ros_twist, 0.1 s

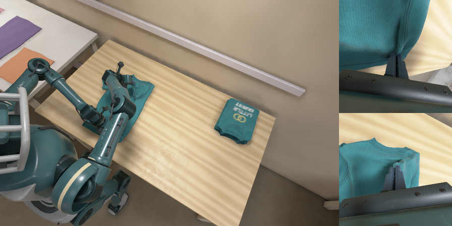R 632 28 880, 58 -16 -80, 33 -85 40, 3. L 319 -67 831, 5 -52 -85, 10 -85 52, 3. Base. Camera 110 -490 1844, 42 20 -89, 49 -87 3

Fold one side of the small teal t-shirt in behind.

right_twist: {linear: {x: -0.009, y: 0.072, z: -0.099}, angular: {x: -0.32, y: 0.04, z: 0.28}}
right_gripper: {position: 0.001}
left_twist: {linear: {x: -0.005, y: 0.028, z: -0.026}, angular: {x: -0.13, y: -0.03, z: -0.01}}
left_gripper: {position: 0.006}
cmd_vel: {linear: {x: 0.000, y: 0.000}, angular: {z: 0.00}}
